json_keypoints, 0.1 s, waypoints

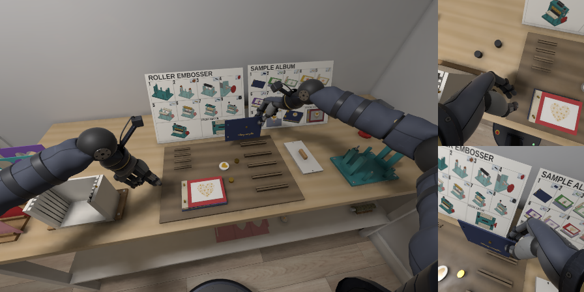R 654 -273 144, 0 40 -92, 100 -1 0, 0, tips 15 40 124, 24 54 125, 6 54 125, -10 41 59, -21 41 54. L 468 131 96, -25 -58 -78, -63 -52 58, 13, tips 15 -33 125, 23 -61 125, 6 -61 125, -10 -40 66, -21 -39 59. Base. Head -10 46. Camera 130 -14 575, 69 -12 -72, -17 -98 0
{"right": {"points": [654.5, -320.8, 253.9, 644.5, -272.6, 144.0, 664.5, -272.8, 143.9], "thumb": [15.1, 40.2, 124.5], "index": [24.5, 54.2, 124.9], "middle": [5.7, 53.5, 125.4], "ring": [-9.7, 40.7, 59.1], "little": [-21.4, 40.8, 53.7]}, "left": {"points": [497.8, 200.5, 189.5, 457.6, 122.6, 105.9, 478.4, 139.6, 86.6], "thumb": [14.7, -32.5, 124.9], "index": [23.5, -60.7, 125.2], "middle": [6.4, -60.6, 125.4], "ring": [-9.9, -40.2, 66.0], "little": [-21.1, -39.1, 59.2]}, "base": [0.0, 0.0, 0.000], "head": [-0.175, 0.799]}

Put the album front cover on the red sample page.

{"right": {"points": [655.0, -312.8, 255.2, 644.5, -264.2, 145.5, 664.5, -264.5, 145.3], "thumb": [17.1, 60.5, 116.2], "index": [22.1, 45.2, 121.3], "middle": [5.4, 43.1, 120.5], "ring": [-9.7, 41.7, 57.0], "little": [-21.0, 40.6, 52.2]}, "left": {"points": [497.0, 200.5, 188.4, 457.0, 121.8, 105.4, 477.9, 139.2, 85.6], "thumb": [14.8, -31.9, 124.9], "index": [23.4, -60.7, 125.2], "ring": [-10.0, -40.0, 65.9], "little": [-21.9, -40.0, 57.6]}}
